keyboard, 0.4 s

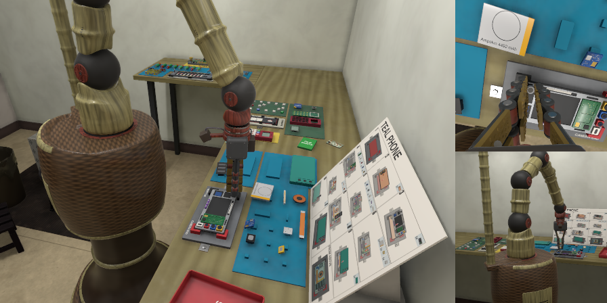R 28 528 689, 0 100 0, 2 0 -100, 9. Camera 577, 1 51 86, 100 -2 0

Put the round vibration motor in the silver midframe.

> a1 f3 w2 x1
